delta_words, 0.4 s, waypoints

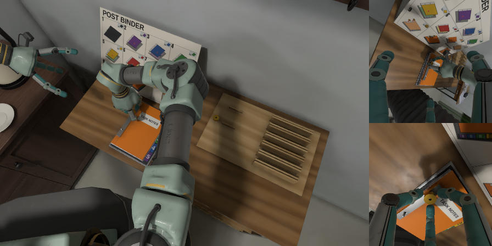R -229 813 402, 2 100 -2, 99 -2 -14, 32, tips 0 -24 146, 21 12 146, -21 12 146. L -423 632 465, 70 71 12, 57 -65 50, 142, tips 0 82 147, 71 -41 147, -71 -41 147. Base. Camera 866, -2 92 40, 100 3 0

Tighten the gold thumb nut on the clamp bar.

R up 1 tipnear 1 ccw 61 tipleft 1 open 1t500500500i500500500m500500500 L tipaway 0 B500500500
